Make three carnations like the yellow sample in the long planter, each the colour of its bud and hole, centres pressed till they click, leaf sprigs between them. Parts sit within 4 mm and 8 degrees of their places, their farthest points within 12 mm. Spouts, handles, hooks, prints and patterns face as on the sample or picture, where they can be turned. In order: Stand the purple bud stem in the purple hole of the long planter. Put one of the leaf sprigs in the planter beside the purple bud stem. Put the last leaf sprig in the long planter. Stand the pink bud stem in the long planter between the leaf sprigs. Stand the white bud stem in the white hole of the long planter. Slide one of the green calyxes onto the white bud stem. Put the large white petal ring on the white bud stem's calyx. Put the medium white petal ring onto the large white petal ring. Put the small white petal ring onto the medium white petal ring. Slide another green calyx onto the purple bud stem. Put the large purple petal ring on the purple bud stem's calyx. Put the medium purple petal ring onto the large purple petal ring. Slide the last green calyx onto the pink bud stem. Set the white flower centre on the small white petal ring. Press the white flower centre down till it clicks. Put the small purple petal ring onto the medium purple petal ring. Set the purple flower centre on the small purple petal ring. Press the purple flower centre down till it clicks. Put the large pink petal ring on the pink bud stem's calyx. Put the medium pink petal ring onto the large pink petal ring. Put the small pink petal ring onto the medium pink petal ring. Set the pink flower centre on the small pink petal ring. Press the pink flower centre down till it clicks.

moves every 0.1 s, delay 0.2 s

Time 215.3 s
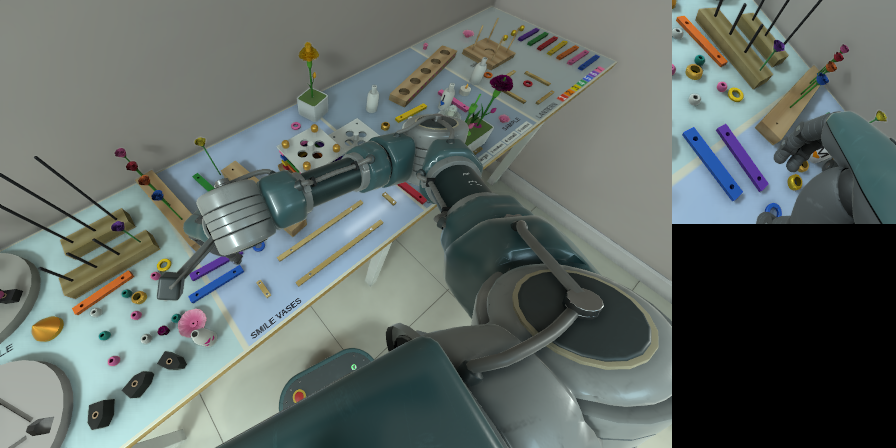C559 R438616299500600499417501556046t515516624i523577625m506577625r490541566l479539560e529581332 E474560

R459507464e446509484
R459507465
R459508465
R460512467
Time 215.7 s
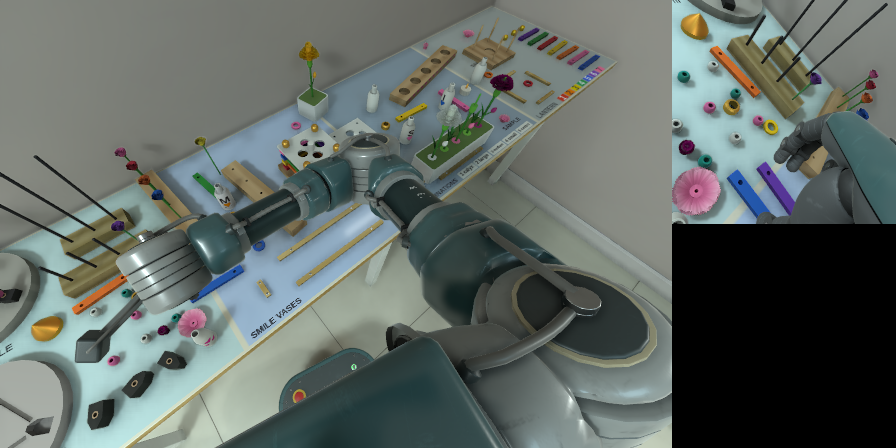C559 R420619285500600499417501556046t515516624i523577625m506577625r490541566l479539560e505586326 E474560

R464515470501500501500
R478511482
R493505493e494499496
R501502500
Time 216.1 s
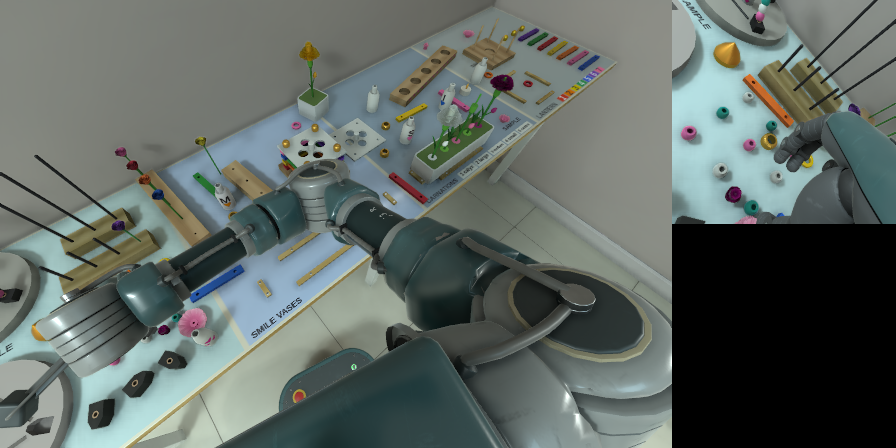C559 R408624275500600500417500556046t515516624i523577625m506577625r490541566l479539560e490589316 E474560

hold
hold
hold
hold
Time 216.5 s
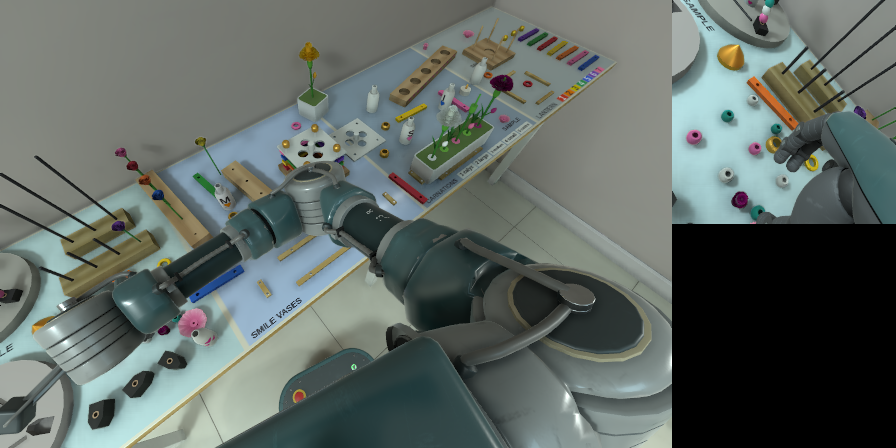C559 R407625275500600500417500556046t515516624i523577625m506577625r490541566l479539560e489589316 E474560

hold
R501500500
hold
R501500500
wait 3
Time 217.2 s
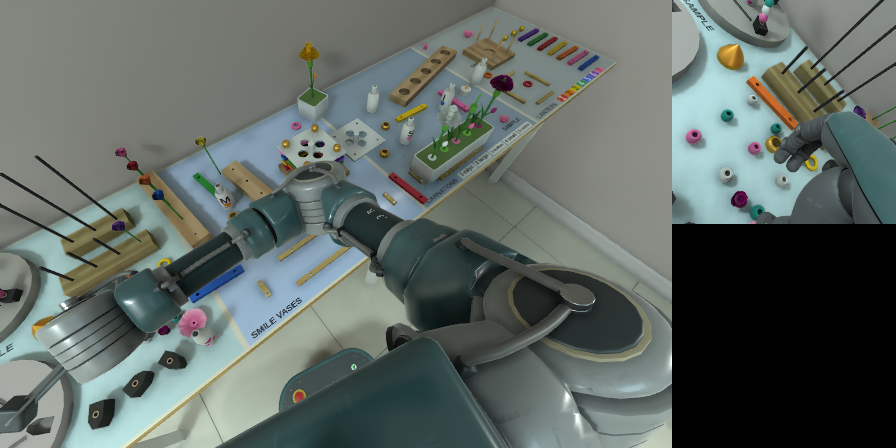C559 R408625275500600500417500556046t515516624i523577625m506577625r490541566l479539560e490589316 E474560

R498517501t500505500i500495500m500495500
R496533502
R497537501t500505500i500495500m500495500
R499533499t500501500i500499500m500499500e511523489
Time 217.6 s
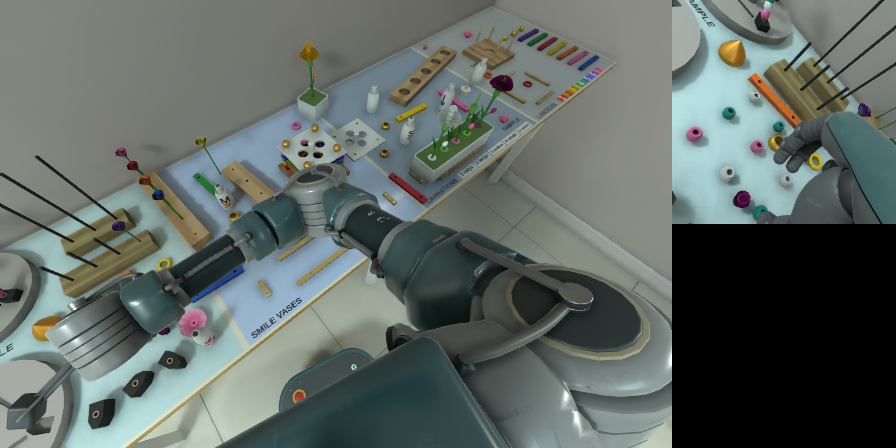C559 R407632276500600500417500556039t515519624i523574625m506574625r490541566l479539560e491592315 E474560

R500523499t500503500i500498500m500499500r500500498l500500498e510521490
R501513499t499500500i500499500r500499500l500499500
R500505500t500503500i500498500m500498500r500500499l500500499
R500502500t500501500i500499500m500499500r500500501l500500501
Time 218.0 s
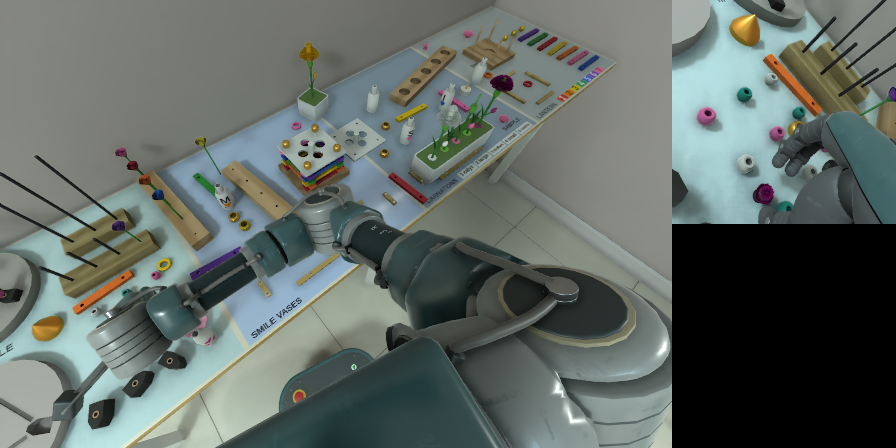C559 R407642276500600500417500556035t515522624i523571625m506572625r490540565l479539559e494599312 E474560

hold
hold
R501506499t500503500i500497500m500498500e505509495
R501512499t500505500i500495500m500495500e508516490
R501509499i500495500e506512492
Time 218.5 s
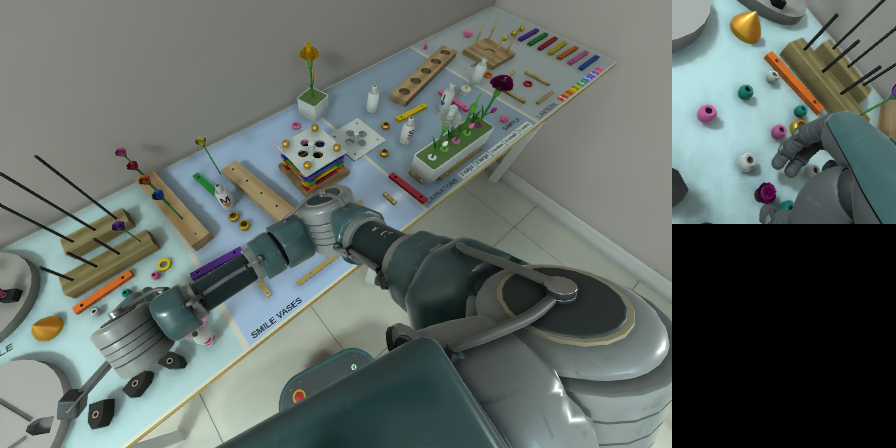C559 R407644276500600500417500556032t515523624i523570625m506570625r490540566l478539559e495600311 E474560

Rt500505500i500495500m500495500e502504497
R500500499t500504500i500495500m500495500
Rt500504500i500495500m500495500
Rt500504500i500495500m500495500
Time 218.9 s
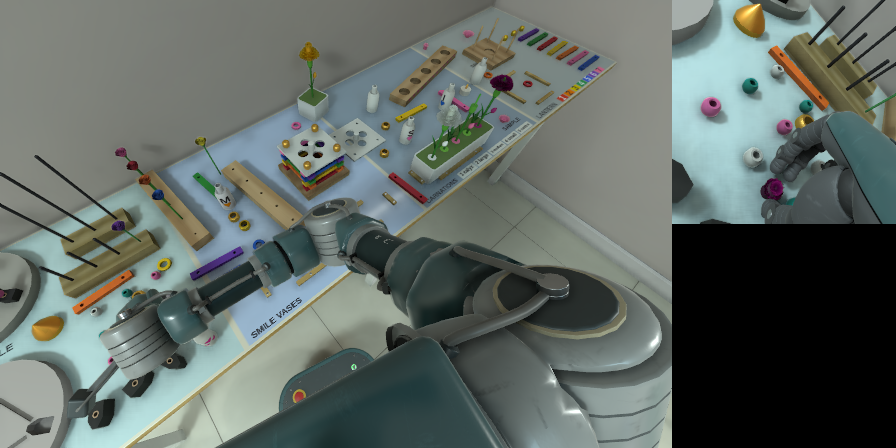C559 R407646276500600500417500556021t515529624i523564625m506565625r490540566l478539560e497604309 E474560

Rt500505500i500494500m500495500
Rt500499500i500499500m500495500
Ri500500499m500495500
Rt500505499i500496499m500499500
